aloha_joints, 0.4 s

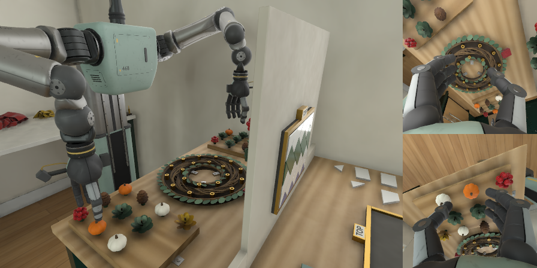R joints 105 79 -121 114 -73 -5 -37, 402 -444 98, 0 0 -100, -94 34 0, 64, tips 0 -44 145, 23 38 146, 0 38 146, -23 38 146. L joints 115 22 -120 94 -68 22 -62, 561 126 222, 0 0 -100, 74 -67 0, 61, tips 0 44 145, 23 -35 147, 0 -35 147, -23 -35 147. Torso joints 816. Base. Camera 893 -709 470, -49 80 -34, 85 52 0
[2.015, 0.384, -2.101, 1.646, -1.182, 0.380, -1.076, 0.48, 0.000, 0.044, 0.145, 0.023, -0.035, 0.147, 0.000, -0.035, 0.147, -0.023, -0.035, 0.147, 1.826, 1.385, -2.120, 1.983, -1.272, -0.079, -0.646, 0.50, 0.000, -0.044, 0.145, 0.023, 0.038, 0.146, 0.000, 0.038, 0.146, -0.023, 0.038, 0.146, 0.816, 0.000, 0.000, 0.000]

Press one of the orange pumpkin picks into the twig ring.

[1.930, 0.545, -2.144, 1.687, -1.146, 0.258, -0.929, 0.40, 0.000, 0.038, 0.145, 0.023, -0.033, 0.147, 0.000, -0.033, 0.147, -0.023, -0.033, 0.147, 1.842, 1.371, -2.179, 1.972, -1.228, -0.086, -0.650, 0.47, 0.000, -0.041, 0.145, 0.023, 0.036, 0.146, 0.000, 0.036, 0.146, -0.023, 0.036, 0.146, 0.816, 0.000, 0.000, 0.000]
